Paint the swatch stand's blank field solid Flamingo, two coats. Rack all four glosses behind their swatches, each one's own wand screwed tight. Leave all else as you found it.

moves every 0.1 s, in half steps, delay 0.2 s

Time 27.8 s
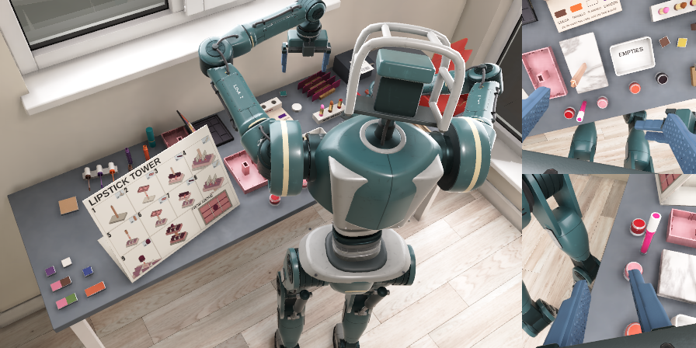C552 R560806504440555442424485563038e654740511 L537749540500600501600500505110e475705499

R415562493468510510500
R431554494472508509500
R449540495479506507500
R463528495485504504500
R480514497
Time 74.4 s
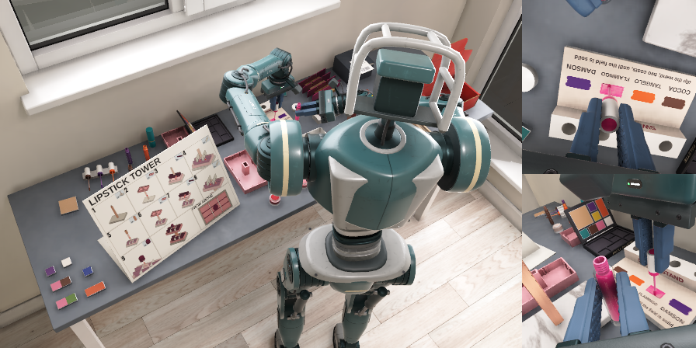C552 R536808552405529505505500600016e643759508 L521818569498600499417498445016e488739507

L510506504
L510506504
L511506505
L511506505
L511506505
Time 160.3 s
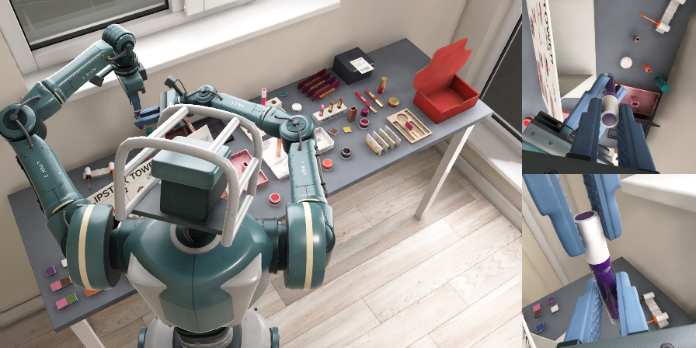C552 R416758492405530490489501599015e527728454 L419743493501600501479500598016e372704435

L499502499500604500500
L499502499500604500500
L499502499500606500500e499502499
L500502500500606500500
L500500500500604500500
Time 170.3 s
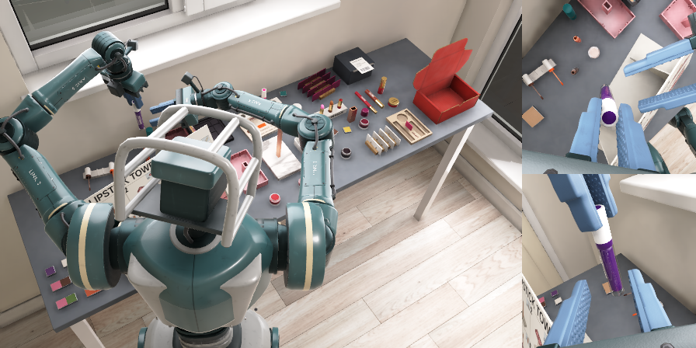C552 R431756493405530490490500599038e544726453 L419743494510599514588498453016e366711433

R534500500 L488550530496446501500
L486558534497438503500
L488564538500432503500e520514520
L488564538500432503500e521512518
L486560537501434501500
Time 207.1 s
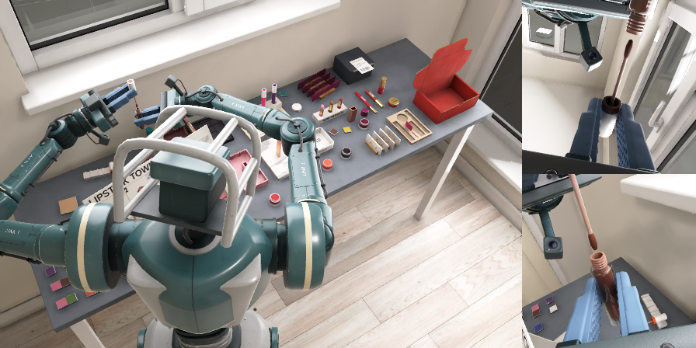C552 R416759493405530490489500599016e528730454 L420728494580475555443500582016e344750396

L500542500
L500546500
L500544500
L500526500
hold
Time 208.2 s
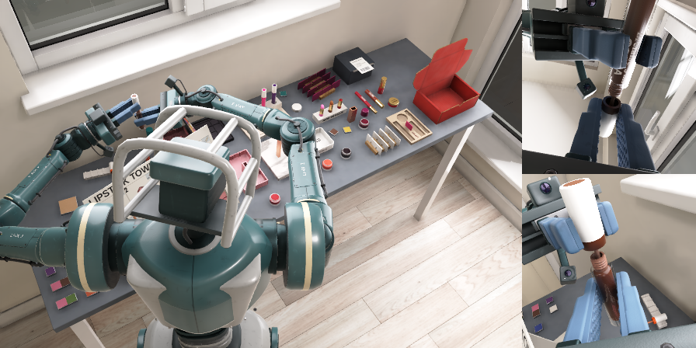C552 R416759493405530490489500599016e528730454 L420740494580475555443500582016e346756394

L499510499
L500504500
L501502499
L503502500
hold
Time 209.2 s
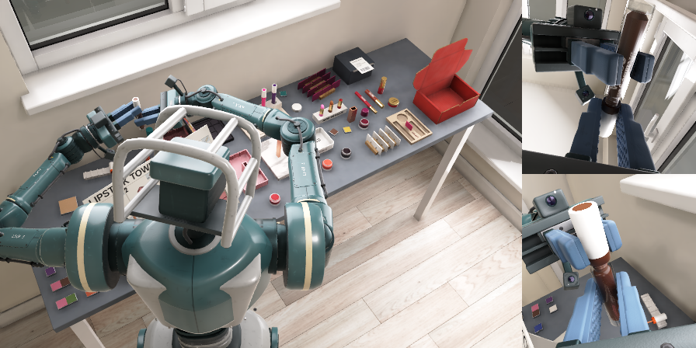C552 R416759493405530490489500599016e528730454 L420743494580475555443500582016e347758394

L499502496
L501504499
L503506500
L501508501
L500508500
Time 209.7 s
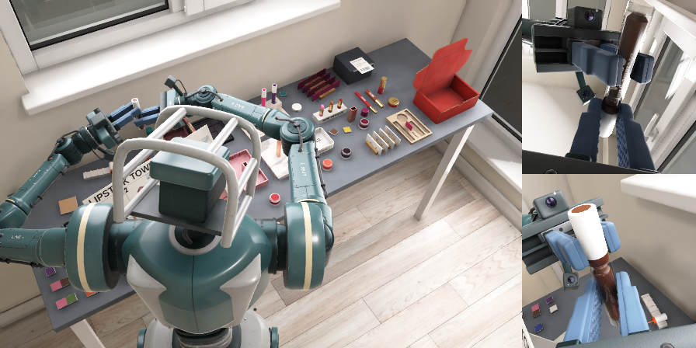C552 R416759493405530490489500599016e528730454 L420744494580475555443500582016e347758394

hold
hold
hold
L500502500500500503515
hold
hold
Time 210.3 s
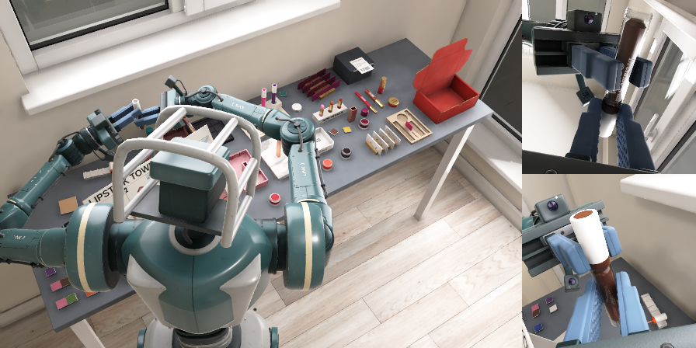C552 R416759493405530490489500599016e528730454 L420745494580475555443500582016e347758394

hold
L500498500494500506500
L499496499486500520500
L497494497481502531500
L496494496476502536500
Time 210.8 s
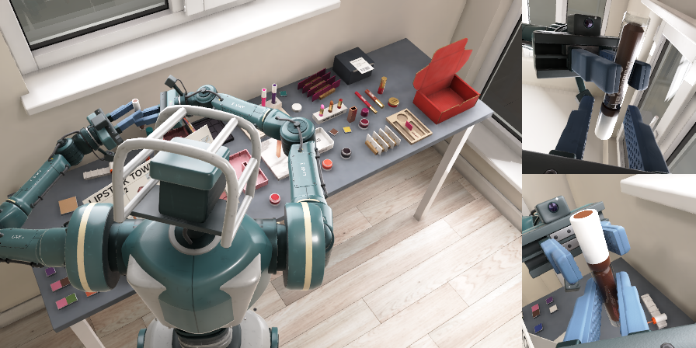C552 R416758493405530490489500599016e528730454 L420745494581480555444500583031e345753394

L496494496474500539500
L496494499474498539500
L496492499474500539500
L499494499470500543500
L500496500465500550500
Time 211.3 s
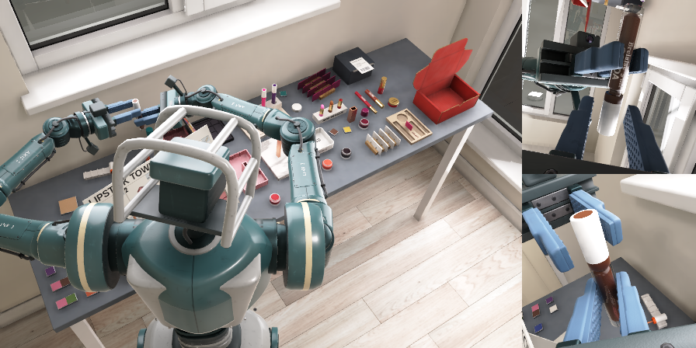C552 R416758493405530490489500599016e528730454 L419743493581520555444499583031e341734396

L500496503465498553500
L499494504464498554500
L500496503464498554500
L500498500464500554500
L501500501464500551500
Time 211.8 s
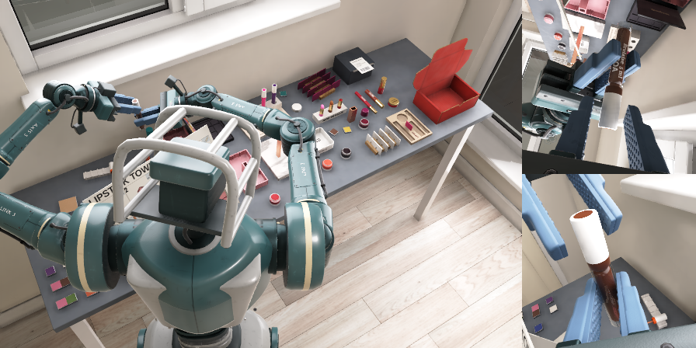C552 R416759493405530490489500599016e528730454 L419742493560569541444499583031e348723412

L501502501465500550500
L501502499468500547500
L501502499472500543500
L500504500474500539500e567462549
L500504500478498534500
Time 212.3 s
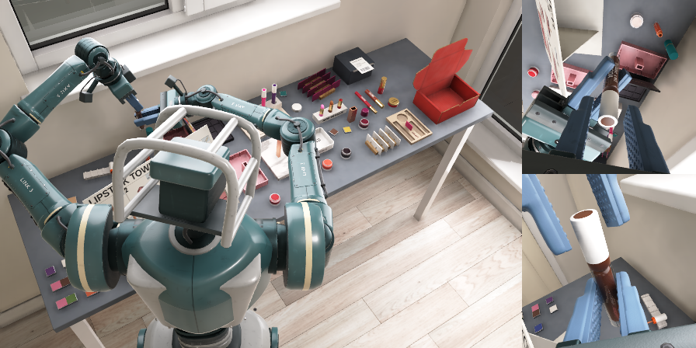C552 R416759493405530490489500599016e528730454 L420742493521597514444500583031e365711431

L499502499483466523500
L499502499492424509500
L499500499499400501500
L500500500501394499500
L501500501500394500500
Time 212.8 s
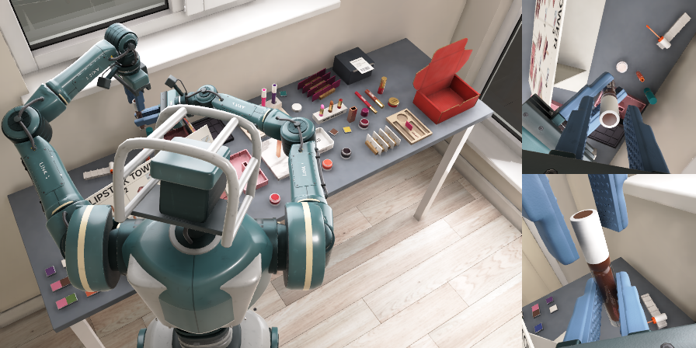C552 R416759493405530490489500599016e528730454 L419743493500600500418500557031e374706436

L500500500500396500500e500490497
L500500500500394500500
L499500499500394500500
L500500500500394500500
L500500500500394500500
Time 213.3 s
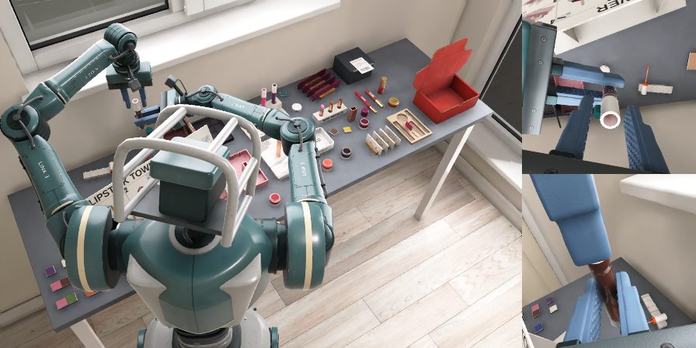C552 R416759493405530490489500599016e528730454 L419743493500600500410501455031e373704436

L500500500499394501500e504484496
L500500500499394501500
L501498501500394500500
L500500500500394500500
L500500500500394500500
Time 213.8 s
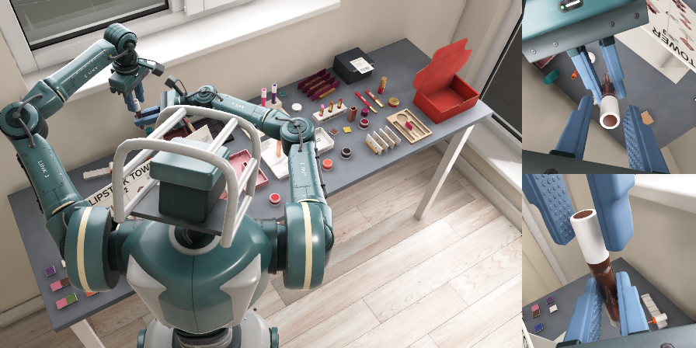C552 R416759493405530490489500599016e528730454 L419743493500600500478500402031e374701435

L500500500500396500500
L501500499500430500500
L500500500499470501500
L500500500
L500500500500500500500
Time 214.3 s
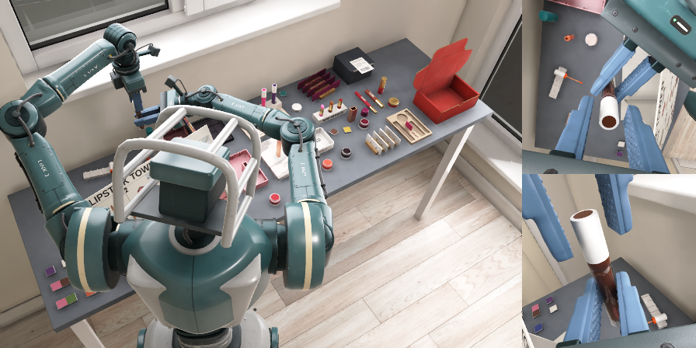C552 R416758493405530490489500599016e528730454 L420743493500600501554500416031e374700434

hold
hold
hold
L499500499500500500469
L496500496
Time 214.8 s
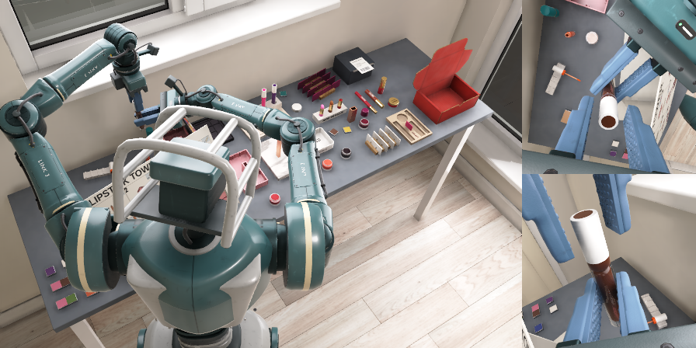C552 R416759493405530490489500599016e528730454 L420742493500600500555500417031e374700434

hold
hold
L500500500
L500500500500508500500
L500502500500544500500
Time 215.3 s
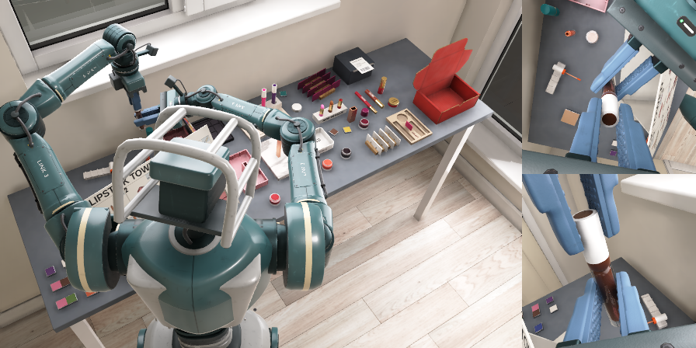C552 R416759493405530490489500599016e528730454 L419743493500600501555500417016e373700434

L500502500500582500500
L500502500500602500500
L501502499500606500500
L500502497499606499500e499504501
L500502497499606499500
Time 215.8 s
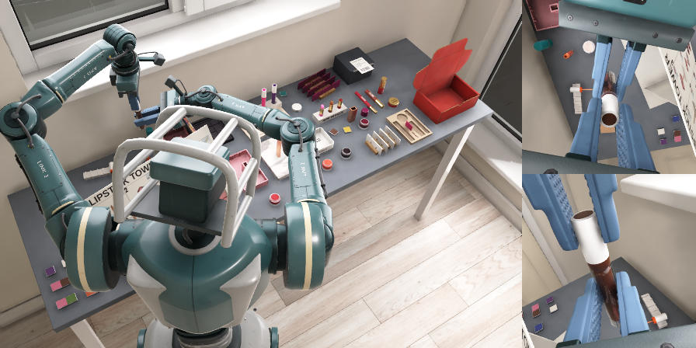C552 R416759493405530490489500599016e528730454 L419743493500600501489501401016e373702434

L500502497497606500500
L500502497497606500500
L501502499497604500500
L500502497497606500500
L500502497497606500500
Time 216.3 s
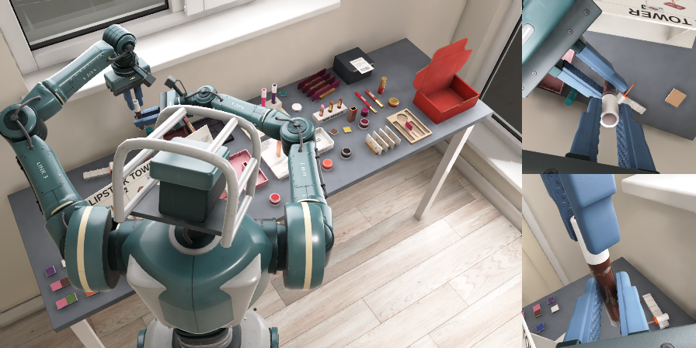C552 R416759492405530489489500599016e527730454 L419743493500600502411501454016e372704435

L500502497497608500500
L500502497497604503500
L499502499497606503500e504504504
L497502497499604501500
L497502497499606501500
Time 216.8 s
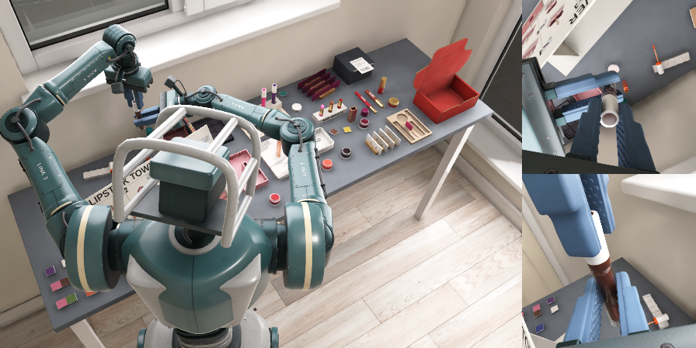C552 R415759492405529489489500599016e527730454 L419743493501600502412500547016e373706436

L497502497497606503500
L499502499497606503500
L499502499499606501500e501500501
L499502499499606501500
L497502497499606501500
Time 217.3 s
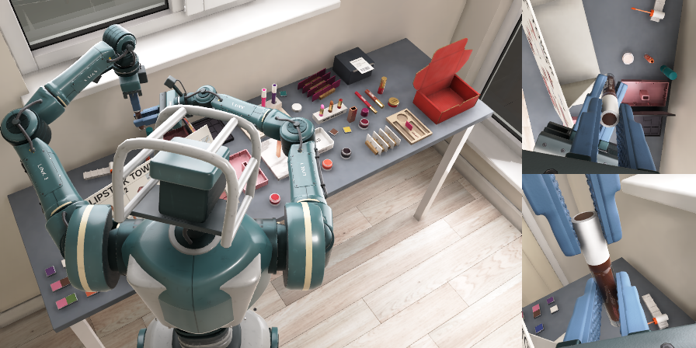C552 R415759493405530489489500599016e527730454 L419743493501600501490499600016e372708436

L497502500499604501500
L497502500499604501500
L497502500499606501500e503496500
L499502499499606501500e501486496
L499500499500606503500
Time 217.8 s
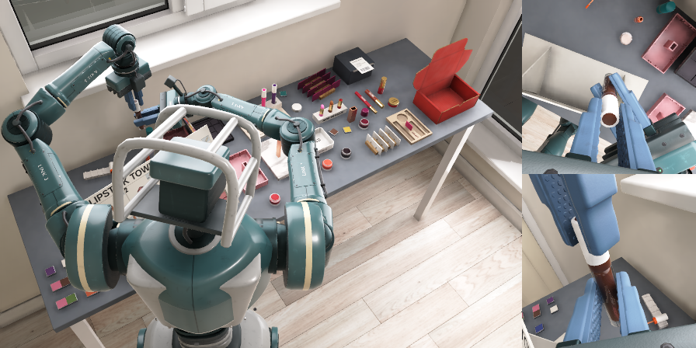C552 R415759493405530490489500599016e527730454 L419743493501600501577498564016e372709437

L499500499500606503500
L497500500499606501500
L497500500499606501500
L499500499499600501500e504500504
L499500499499562501500
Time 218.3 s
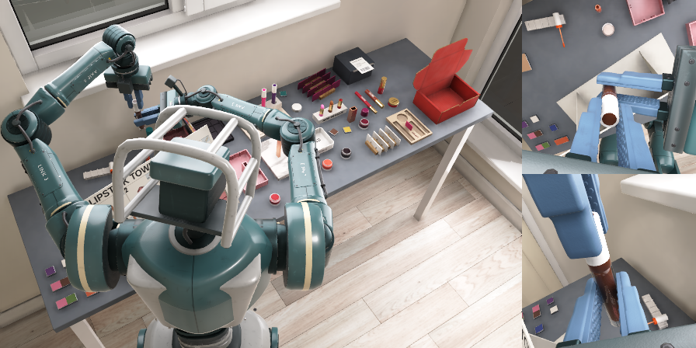C552 R415758493405530490489500599016e527730454 L419743493501600501593499463016e372709437

hold
hold
hold
L499500499499500501510
hold
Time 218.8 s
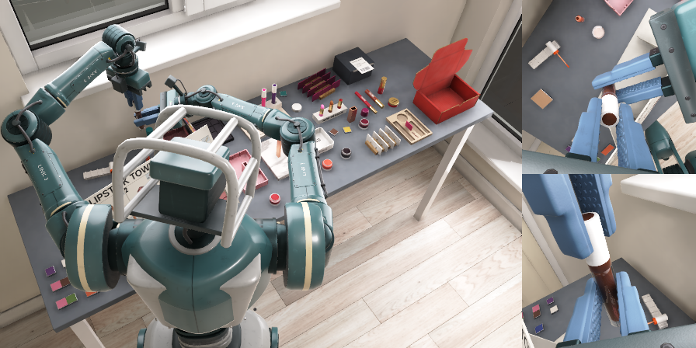C552 R416758493405530490489500599016e527730454 L419743493501600501585499447016e372709437

hold
hold
L501498501499478501500
L501498501499438501500
L501496499500410500500
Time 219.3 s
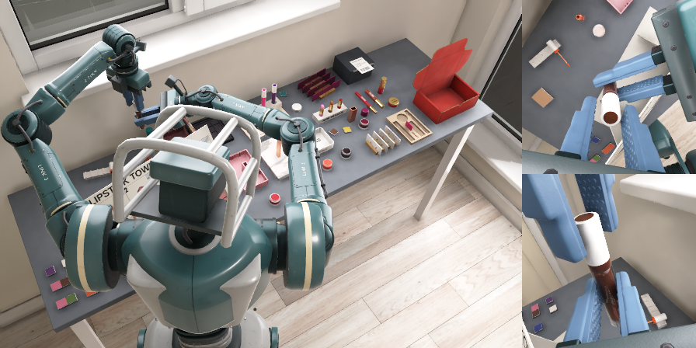C552 R416759493405530490489500599016e528730454 L419743493500600500588500452026e373709437

L500496500500400500500
L500496500499398501500
L500496500499398501500e503486497
L500496500500400500500
L500498500501400501500
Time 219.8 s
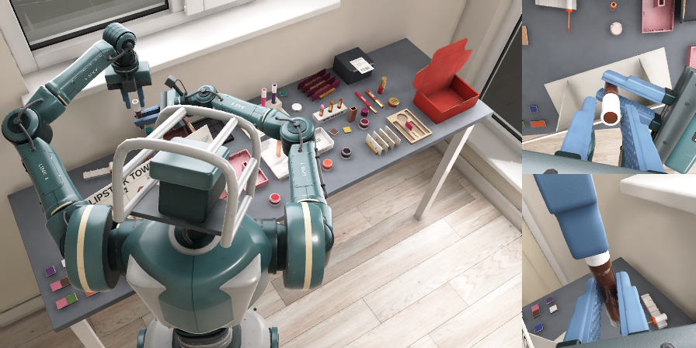C552 R416759493405530490489500599016e528730454 L419742493500600500592500538026e373707436

L499500499499400501500
L500500500499398501500
L500500500500400500500
L500500500501398501500
L500500500501398501500e499488496
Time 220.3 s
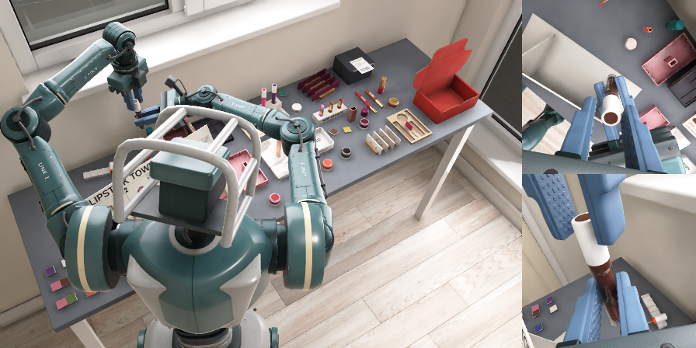C552 R416758493405530490489500599016e528730454 L419742493500600500516500599026e373706436

L500500500500398500500
L500500500499398501500
L500500500499398501500
L500500500500422500500
L500500500500462500500
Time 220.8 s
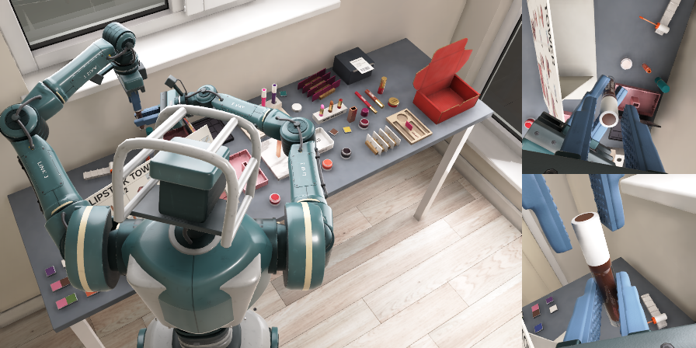C552 R416759493405530490489500599016e528730454 L419742493500600500436500577026e373703435

hold
hold
hold
L503500503500500500474
L503502506
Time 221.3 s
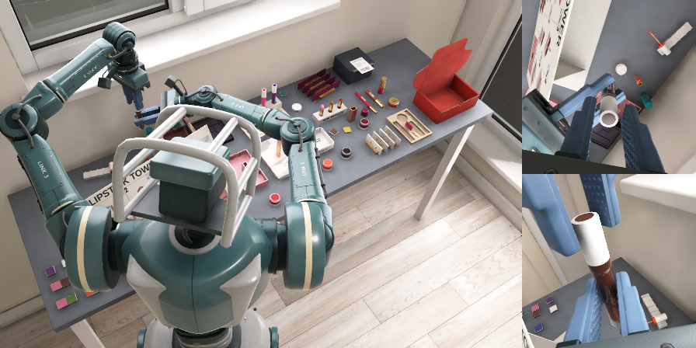C552 R416759493405530490489500599016e528730454 L419742493500600499424501565026e373703435

hold
hold
L501500501
L501500501501508501500
L501500501501542499500
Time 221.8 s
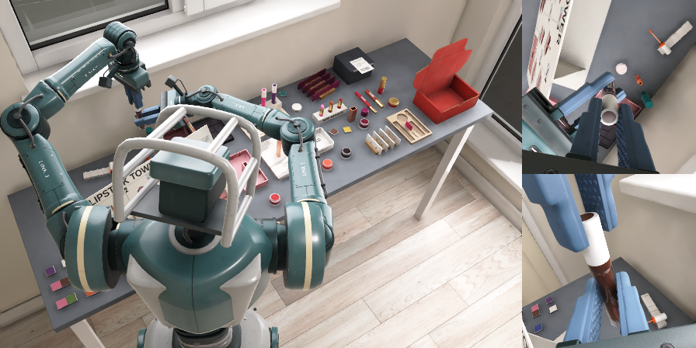C552 R416759493405530490489500599016e528730454 L419742493500600499424501565015e374703436

L501502501501578499500e499502499
L500502500501594499500
L500500500501598499500
L501500501500600497500
L501502501500600497500
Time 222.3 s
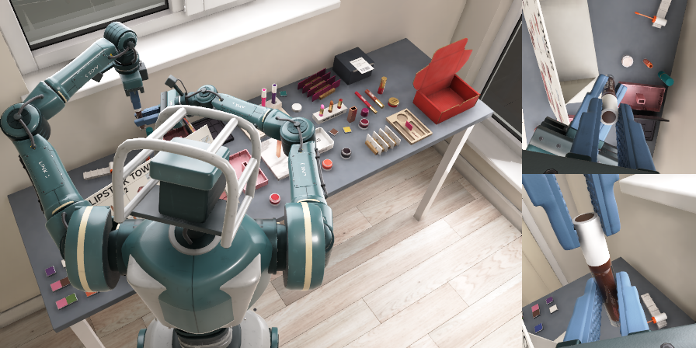C552 R416759493405530490489500599016e528730454 L419742493500600500480500598015e374704436

L501502501500600497500
L500502500499600499500
L501502499499600499500e500502500
L501502499499600499500
L501500499499602499500
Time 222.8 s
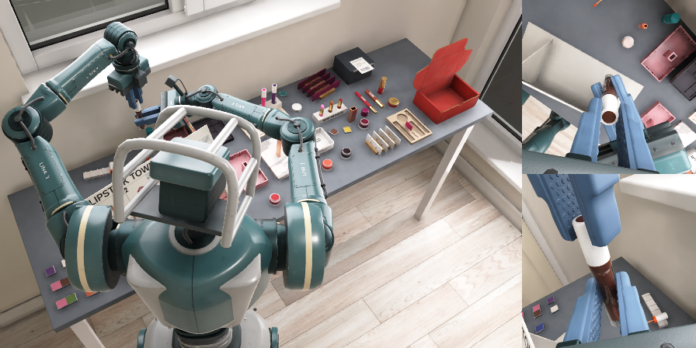C552 R416759493405530490489501599016e528730454 L419742493500600500565500576015e374706437

L500500500499600499500
L500502500499598499500
L500502500499600499500
L500502500500602500500
L500500500500596500500
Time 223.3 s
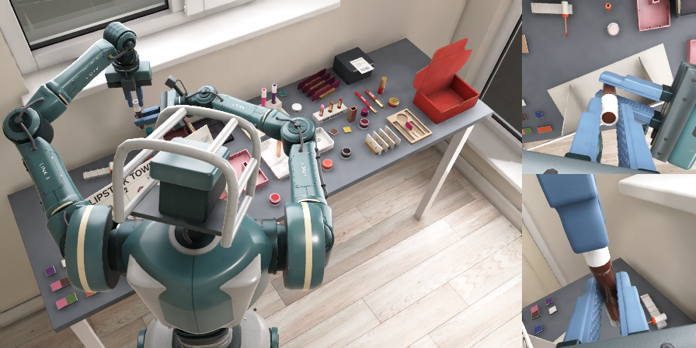C552 R416759493405530490490500599016e528730454 L419742493501600500600499494016e374708437

L501500499500562500500
hold
hold
hold
L500502500500502500510
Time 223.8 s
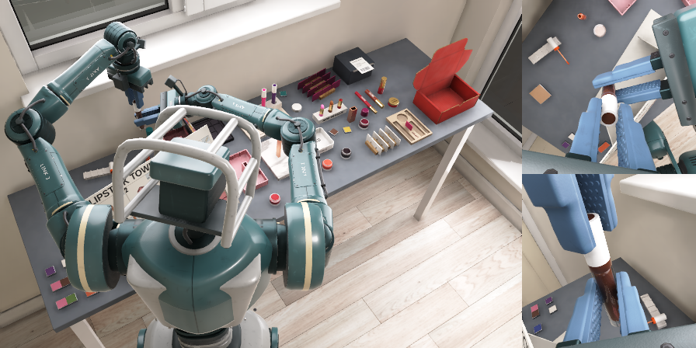C552 R416759493405530490490500599016e528730454 L419742493500600500587500451016e374709438

L500502500500502500507
hold
hold
L500500500503500497500
L500498500507500496500
L500498500511500494500e479498485
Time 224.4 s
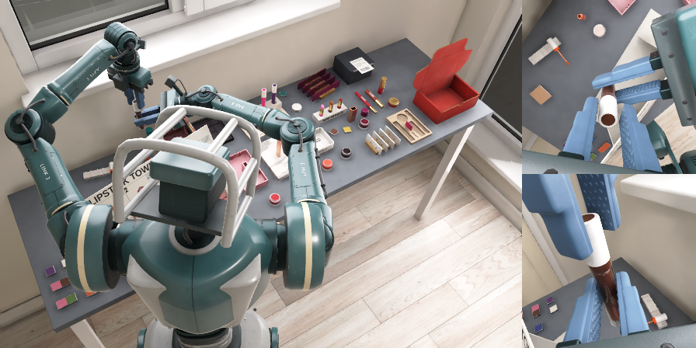C552 R416758493405530490489500599016e528730454 L420742493500600500587500450023e374709437

L501500501514500491500
L501500501514498491500
L499500501514498491500
L499500501511500494500
L500500500
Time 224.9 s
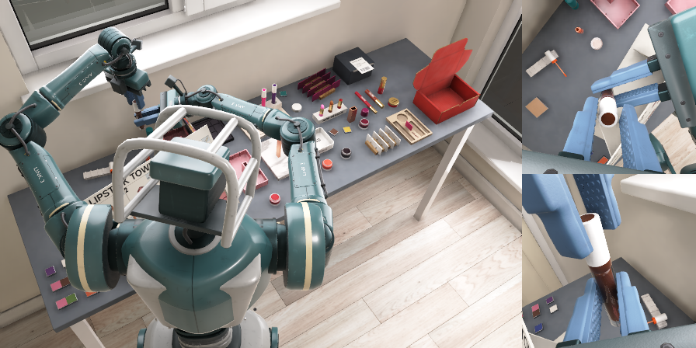C552 R416759493405530490489500599016e528730454 L420742494508599512587500451023e368710433

hold
hold
L500500500500500500477
hold
hold
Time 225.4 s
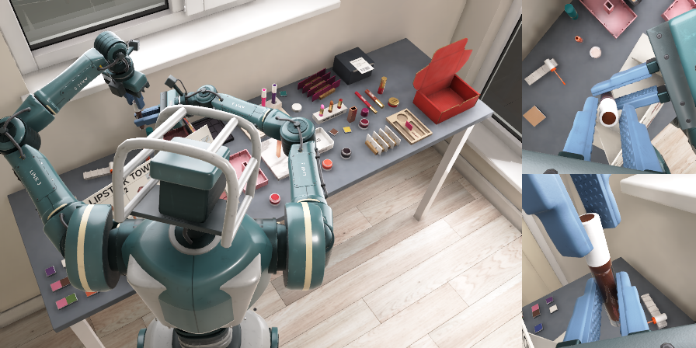C552 R416759493405530490489500599016e528730454 L420742494509599515587500451023e367711432

hold
hold
hold
R500500500500500500522
hold
hold
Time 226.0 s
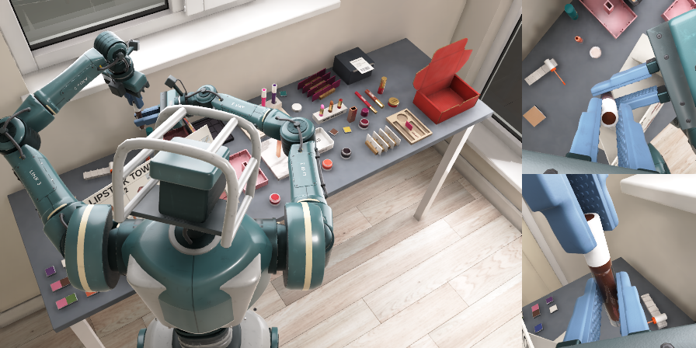C552 R416759493405530490489500599016e528730454 L420742494509599515587500451016e366711432

hold
hold
hold
R508496500
R524492501e520488503
R545488505e538484501
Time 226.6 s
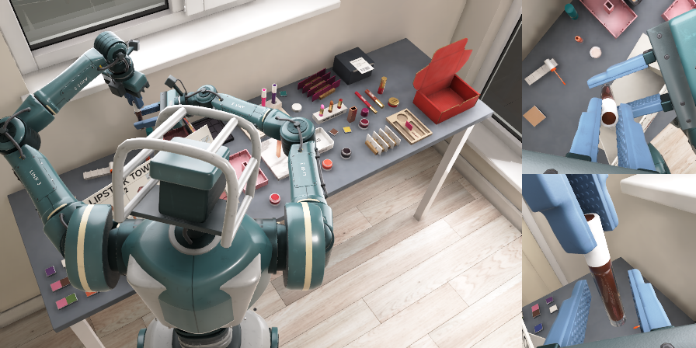C552 R416758493405530490489500599038e528730454 L420742494509599515587500451016e366711432

R565488505
R578488503 L500504503500494500500
R585494502 L497514509499486501500
R574498502 L496526516497472500500
R554500499 L493540524497458500500
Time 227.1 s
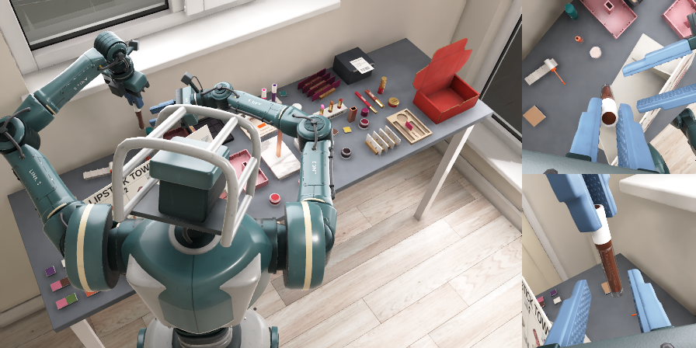C552 R431756494405530490490500599038e544727453 L419743494508599515589500453016e367711433

R534502500 L488552530499446501500
L486558534499438501500
L486560537499432501500
L488562538500432503500
R500500500 L488560536503436503500
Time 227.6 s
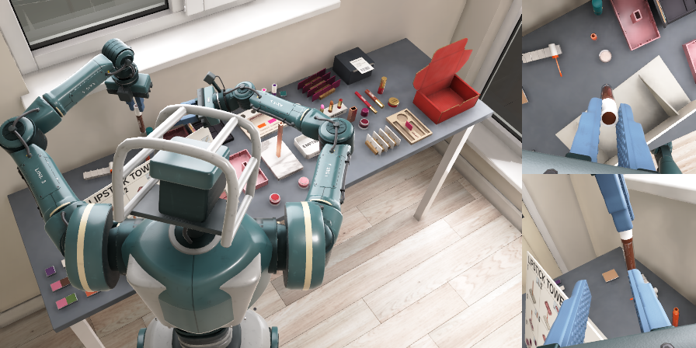C552 R442756494405530490489500599038e550727451 L417755502501599514600500498016e371715437

L489554531504440501500
L492542526504452501500
L495530520504466501500
L496518510503480500500
L497508503500490500500
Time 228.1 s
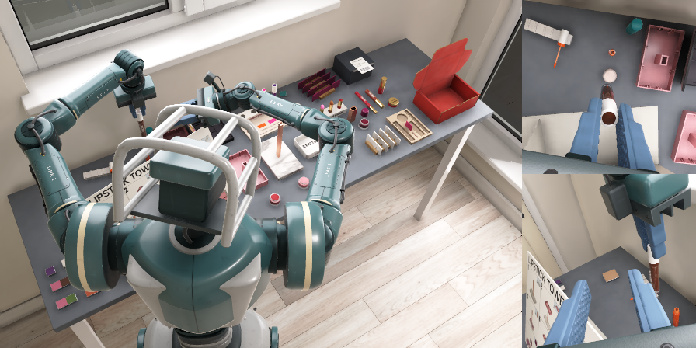C552 R442756494405530490489500599038e550727451 L414769510492599514588500548016e376720441

hold
hold
hold
B501498500
B503495500
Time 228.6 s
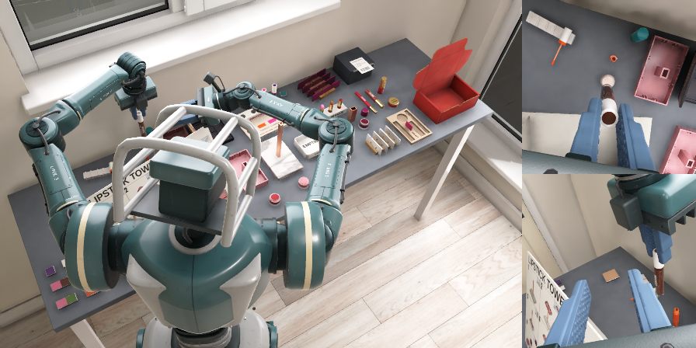C552 R442756494405530490489500599038e550727451 L414771511491599514584500554016e376721441

B505491500
B508486500
L501500501 B510482501
B512479501
B513476501
